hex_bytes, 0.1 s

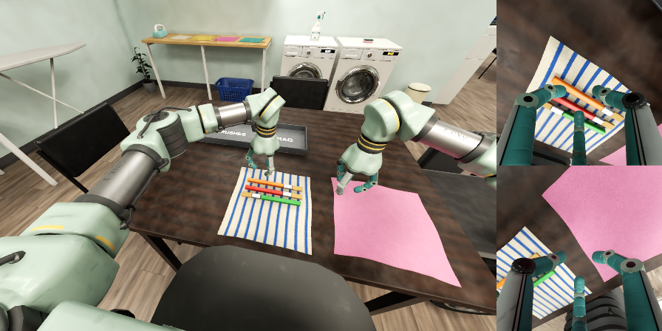R 298 426 349, 0 100 -1, 17 -1 -99, 46, tips 0 -31 146, 27 16 146, -26 15 146. L 54 464 471, 0 100 0, 63 0 78, 46, tips 0 31 147, 27 -16 147, -27 -16 147. Base. Camera 535, 0 70 72, 100 0 0

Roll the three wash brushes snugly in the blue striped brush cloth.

7B56DA84C7FA7FF6AAAD58008008008008008008008008008AA7E180A807801985AC3800800800800800800800800800800800800
